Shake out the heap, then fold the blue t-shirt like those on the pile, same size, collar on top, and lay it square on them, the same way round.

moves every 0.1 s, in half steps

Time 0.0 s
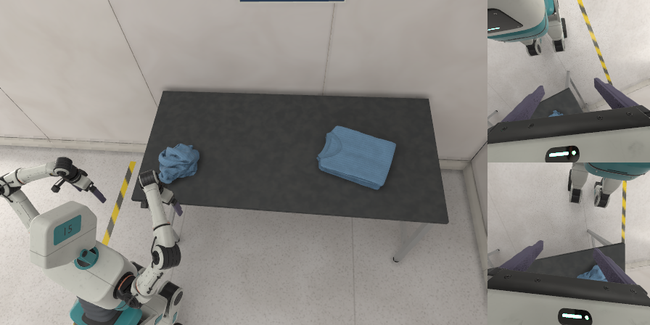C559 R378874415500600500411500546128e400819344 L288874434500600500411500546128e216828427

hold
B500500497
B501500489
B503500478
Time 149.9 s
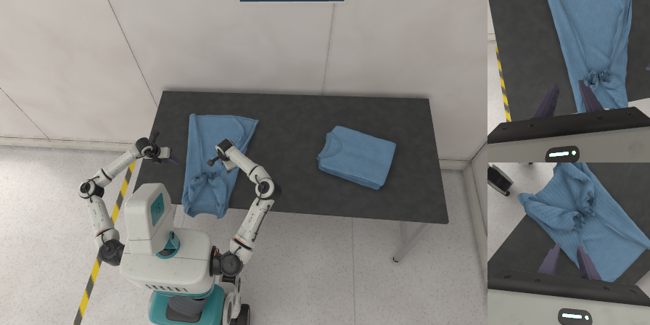C559 R438905480487598518458478588042e491828408 L370900489520595524598482488051e297851428

R496508501494532506500
R497508499493532504500
R496508498493532504500
R494506499493532504500e488492503
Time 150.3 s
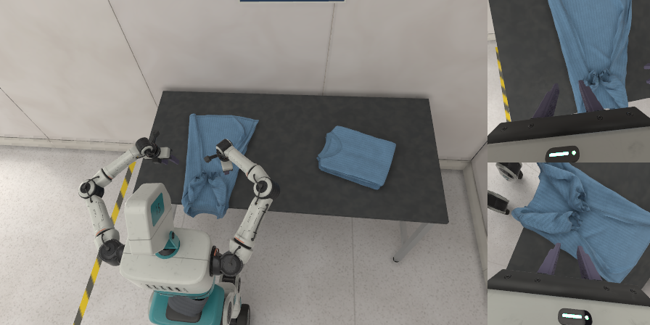C559 R437907480488598516482482597042e490828409 L370900489520595524598482488051e297851428

R494506499493534504497
R496508498493534504500
R496510498495534503500
R496510501497534502500
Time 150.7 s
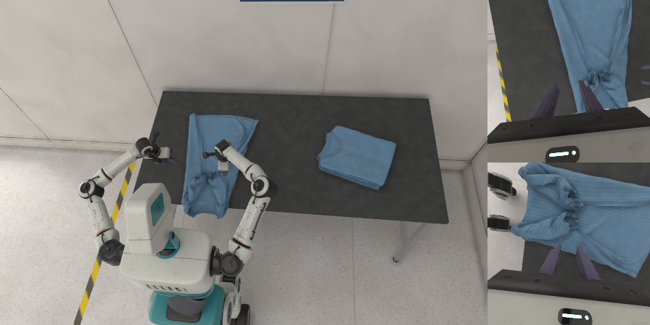C559 R436909479489598515509486599039e487827410 L370900489520595524598482488051e297851428

R494510499497534502500
R494512499497534502500
R493514500495534503500
R492514498495534503500
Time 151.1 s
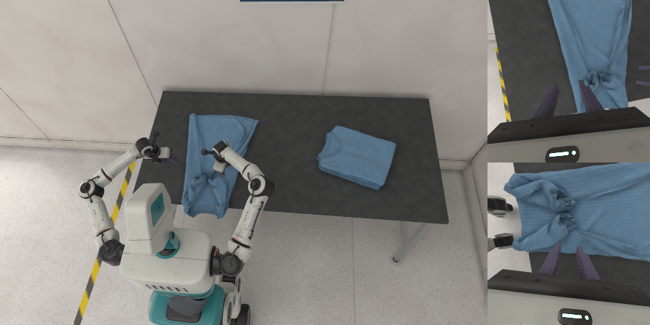C559 R434911479491599514535490593039e485827411 L370900489520595524598482488051e297851428

R492516498497534502500
R492518498496534501500e482494505
R491518497496534501500e480494506
R491518497497536502500e484498506
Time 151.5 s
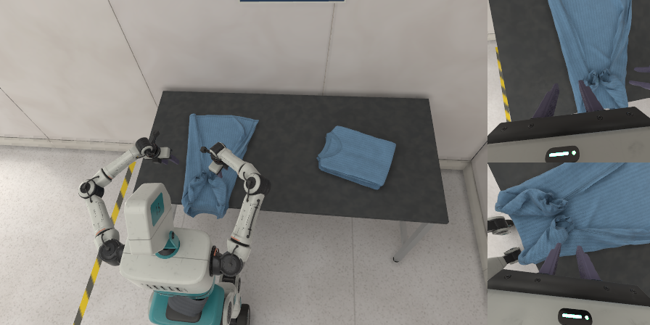C559 R432915479494599513559493580039e481826413 L370900489520595524598482488051e297851428

R491520497495534503500e484502506
R491520497495534503500
R489522498497534502500
R489522498497534502500e489514509
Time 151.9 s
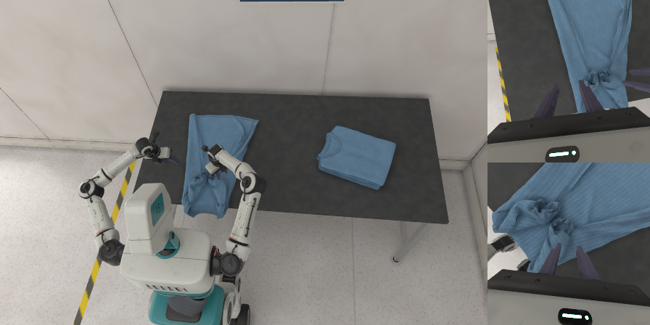C559 R430920478495599512578497562039e477827414 L370900489520595524598482488051e297851428

R489522498495534503500e495522511
R488522496495534503500e491518511
R488520496497532502500
R493514497498520501500
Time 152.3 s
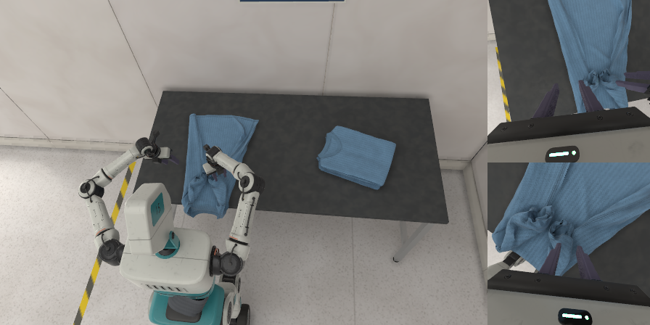C559 R428925477496599509591500541039e475830416 L370900489520595524598482488051e297851428

hold
hold
hold
R501514502
R501530502
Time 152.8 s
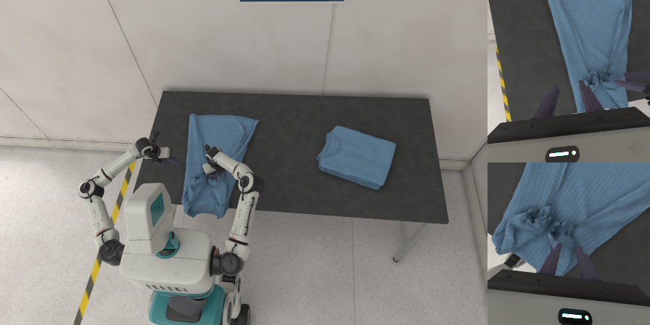C559 R428926477495599509592500540039e475831417 L370900488520595524598482488051e297851428

R501538502
R499536503e500526507
R500536500e506534508
R501534502e504530507
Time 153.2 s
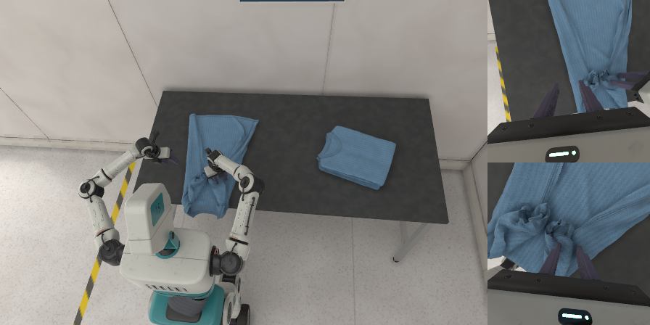C559 R428934478496599509592500540039e475837419 L370900489520595524598482488051e297851428

R501520502e501518504
R500506500e498502501
Re500498500
hold
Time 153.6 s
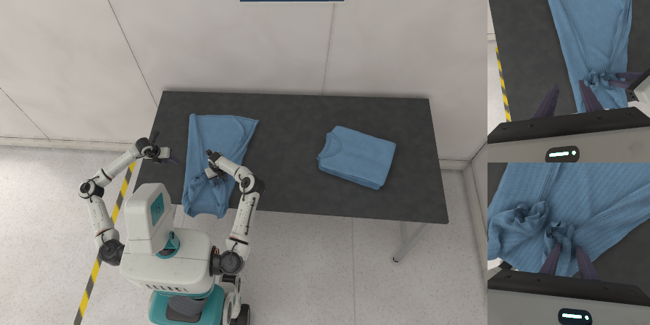C559 R428937478495599509592500540039e475839419 L370900489520595524598482488051e297851428

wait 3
R500500500500500500490
R500500500500500500490
R500500500500500500490
hold
hold
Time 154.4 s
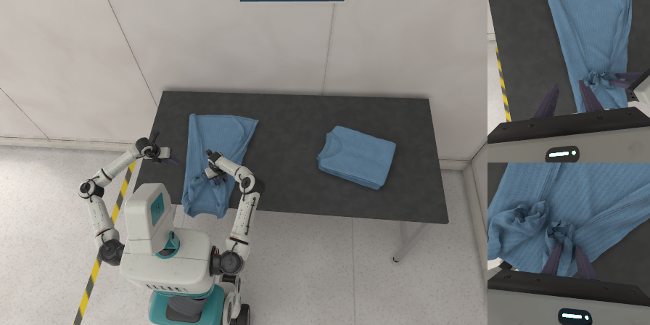C559 R428937478495599509592501540029e475839419 L370900489520595524598482488051e297851428

R500502500500500500497
hold
hold
hold
hold
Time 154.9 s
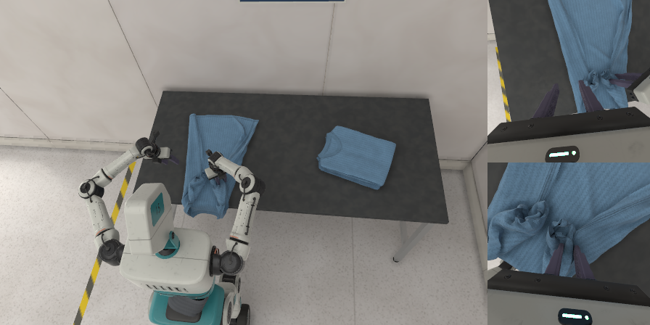C559 R428937478495599509592501540026e475839419 L370900489520595524598482488051e297851428

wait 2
R500500500500500500490
R500500500500500500490
R500500500500500500497
hold
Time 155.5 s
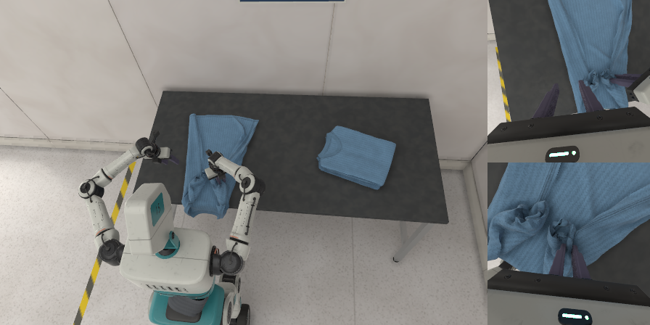C559 R428937478495599509592501540016e475839419 L370900489520595524598482488051e297851428

hold
hold
hold
hold
R501500502502500499493
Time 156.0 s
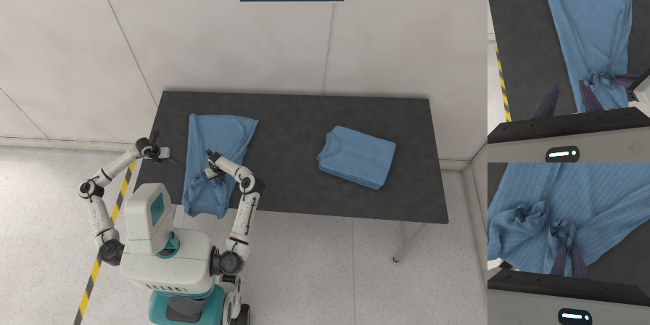C559 R428937478495599509592501540013e475839419 L370900489520595524598482488051e297851428

R501500502502500499493
hold
hold
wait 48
R494484499500498500500
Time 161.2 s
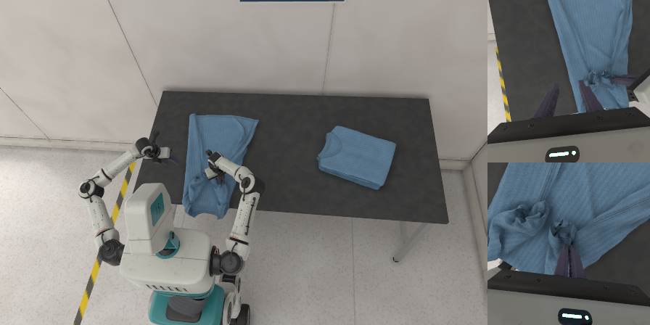C559 R428936478496599510592500540004e475839419 L370900489520595524598482488051e297851428

R488466496498494501500
R487460494499492503495
R487460494501492502500
R487460494501492502500
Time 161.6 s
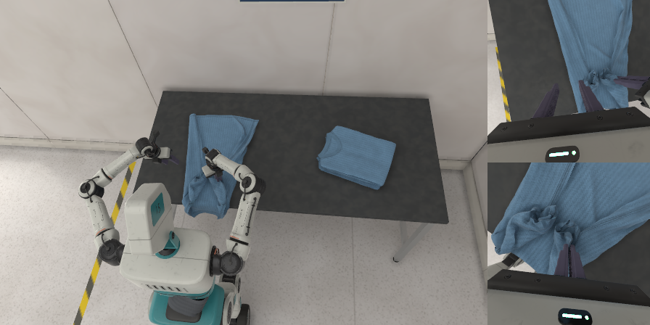C559 R425927477494599510589501546004e476835418 L370900489520595524598482488051e297851428

R488462496499494503500
R492478498
R497494499
hold
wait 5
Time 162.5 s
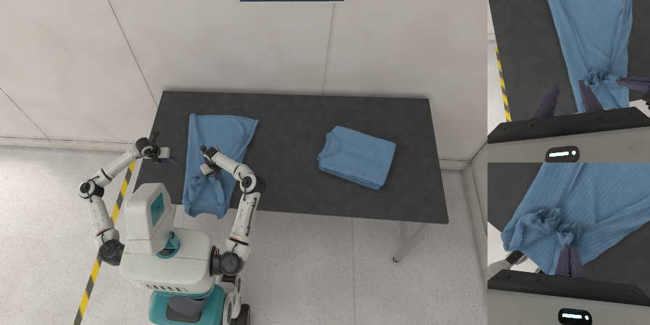C559 R423923476493599509588502547003e476833417 L370900489520595524598482488051e297851428

R483500492501492502500
R467500483503486505500
R462500479503484505500
R465500483503486505500
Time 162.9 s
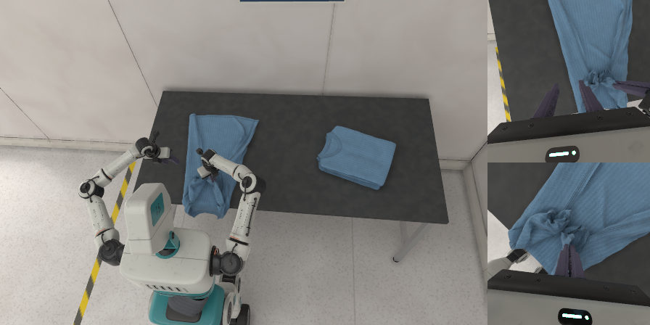C559 R418923473489599510584503554003e476833417 L370900489520595524598482488051e297851428

R465502480501486504500
R465504480501484504500
R465508480503484505500
R468512481503486505500
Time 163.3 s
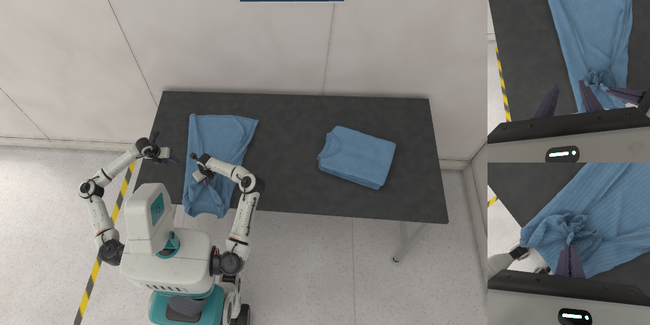C559 R410924469485598511577505564003e475833417 L370900489520595524598482488051e297851428

R470518479502486503500
R471526478502484503500
R471530478502484503500
R473530482502486503500
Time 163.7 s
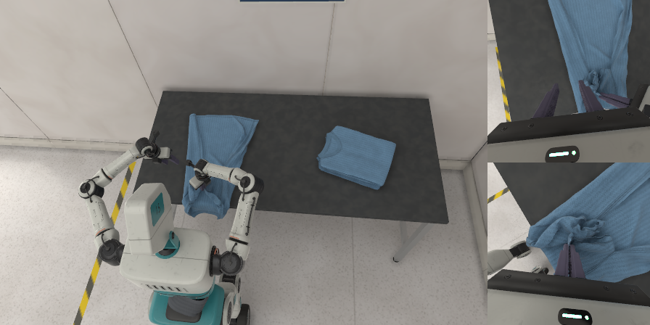C559 R403930465481598511569505572003e474836418 L370900489520595524598482488051e297851428

R482520488
hold
hold
hold
hold
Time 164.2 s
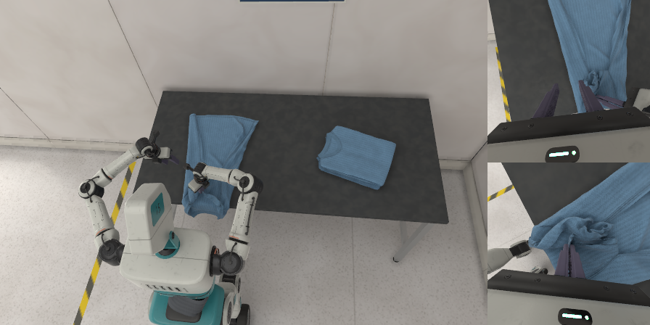C559 R401932463480597511566505575003e473837419 L370900489520595524598482488051e297851428

hold
hold
R500500500502500499510
R497500499502500499523
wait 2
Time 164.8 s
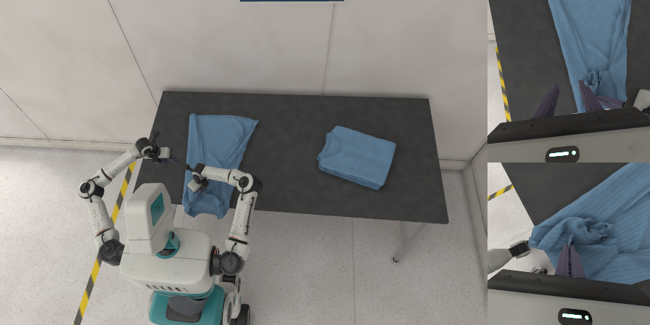C559 R401932463481597511567505574003e472837419 L370900489520595524598482488051e297851428

R499500498
hold
hold
hold
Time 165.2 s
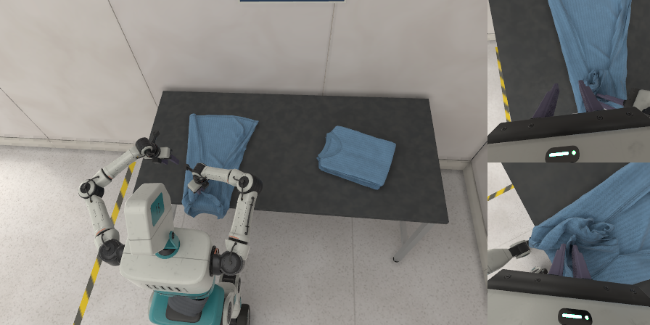C559 R401932463481597511567505574026e472836419 L370900489520595524598482488051e297851428

hold
R500498500
R500486500
R500468500500500500504
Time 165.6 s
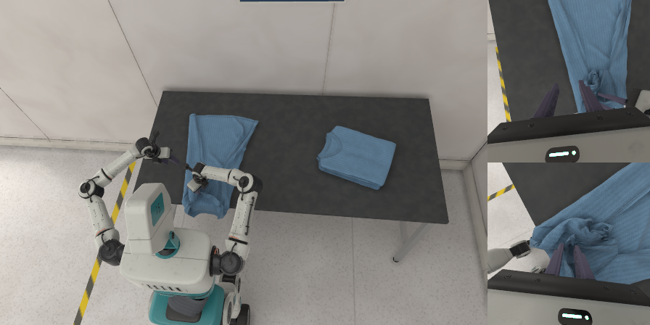C559 R401930463481597511567504575030e473836419 L370900489520595523598482488051e297851428

R501446497e505468489
R499436496e506464487
R499456498e503476491
hold
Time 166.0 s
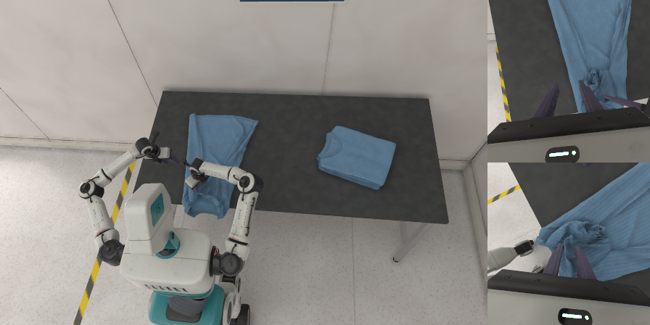C559 R401919462481597511567504575030e474830417 L370900488520595524598482488051e297851428

hold
hold
R529488504498508501503 L502502499499504503497
R560474508499518503505 L503504498496510505494
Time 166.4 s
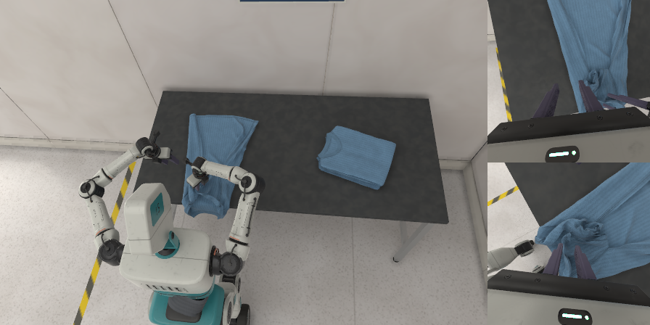C559 R405918463481597512570505571030e476829416 L370900488520595522598483486051e298851428

R573470509499524503500 L508506497496512505500
R569472509497524502508 L509508496498512504492
R564472510497522502500 L509512496497512507500
R564472510499522503500 L514514496497512507500
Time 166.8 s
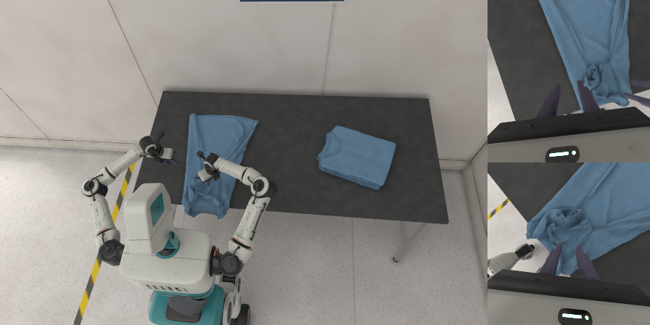C559 R420911465480597514581508558038e487826410 L372902488517597518596487477043e301851430

R562474509499522503500 L516514494498512504500
R559474509498522501505 L516518494498512504500
R557476510498522501500 L517522493497516507500
R557476510498522501500e526486473 L522524490497520509497
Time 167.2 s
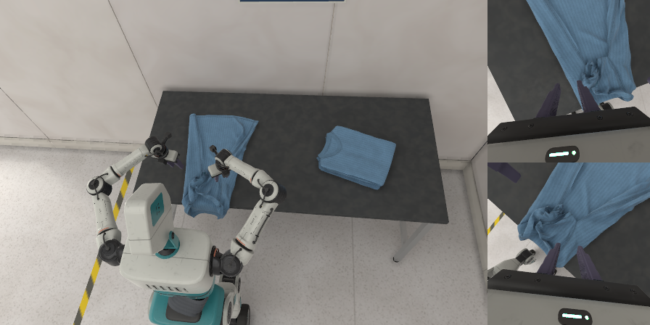C559 R434906467481597517590510543043e496824403 L376906486515598514594491466043e306852432

R557476510500522500500 L527530489498522508500
R554476512501522502505 L530536487498522508500
R551480512501524502500 L533542485498522508500
R551478512500524500500 L537548483498524508500
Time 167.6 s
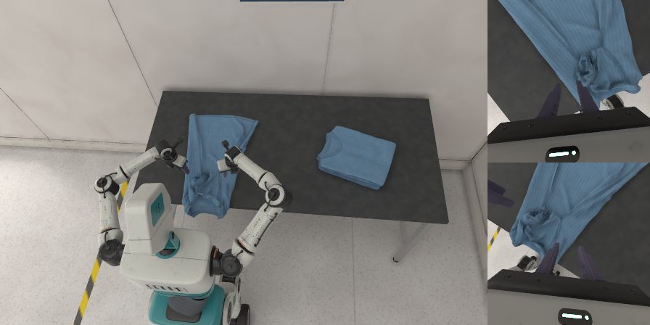C559 R446900470483596521596511526048e501822398 L383915483510599510587496450040e313855434

R548478511500522500500 L540552481498522508500
R543482510500520500500 L541548482498520508500
R529490507500512500500 L527530489499514506500
R508496502500504500503 L508510497
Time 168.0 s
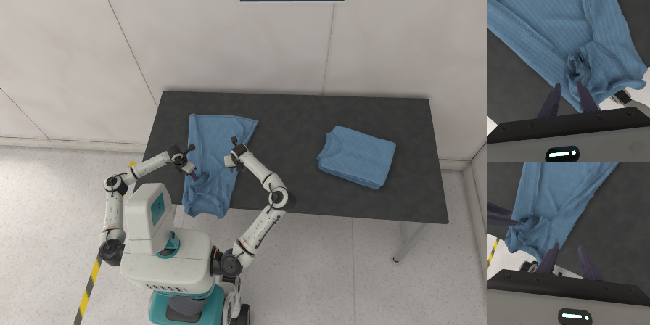C559 R453897472485596522598512515048e504821394 L390923480506599508580500440040e321858436

hold
hold
hold
hold
hold
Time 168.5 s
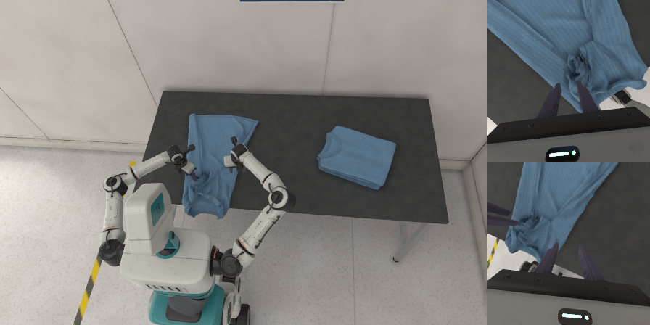C559 R453897471486596522598511515051e504821394 L390923480507599508580500440040e321858436

L503516501
L506534501
L508542502
L509540503
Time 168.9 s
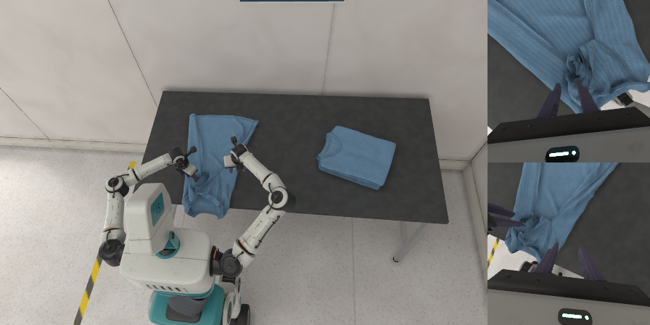C559 R453897471486596522598511515051e504821394 L391929480506599508580500440040e322861436

L508540502
L508538502
L504522502
L501508502500500500497
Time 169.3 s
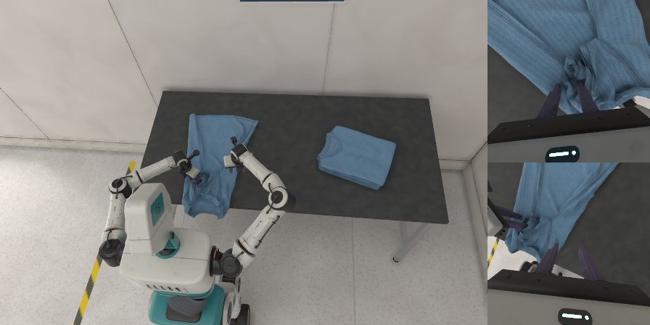C559 R453897471486596522598511515051e504821394 L392937481506599508580500440040e324865436

hold
hold
L500500500500500500509
hold
hold
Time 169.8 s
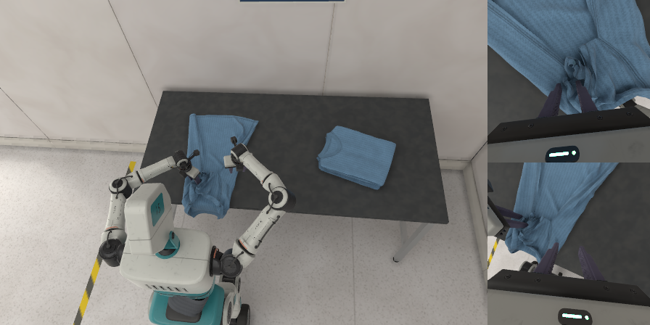C559 R453897471486596522598511515051e504821394 L392937481506599508580500440037e324865436

hold
L500500500
L500500500502500499490
L500500500502500499490
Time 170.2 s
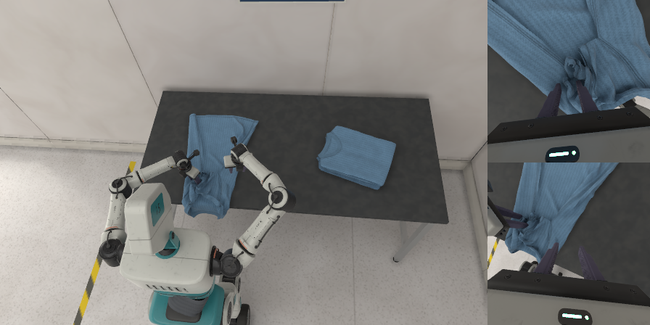C559 R453897471486596522598511515051e504821394 L392937481507599508580500440039e324865436

L500500500500500500490
hold
hold
L500500500500500500497
hold
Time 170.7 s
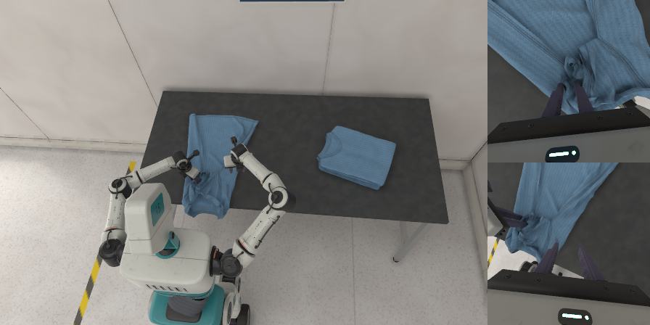C559 R453897471486596522598511515051e504821394 L392937481507599508580499440029e324865436

hold
hold
hold
L500502500500500500490
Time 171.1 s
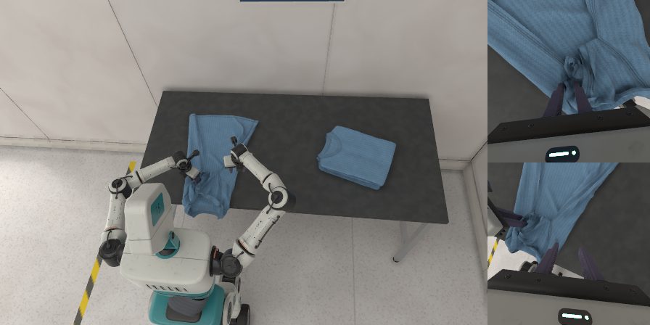C559 R453897471486596522598511515051e504821394 L392937481507599508580499440026e324865436

L500502500500500500490
L500500500500500500497
hold
L500500500500500500497
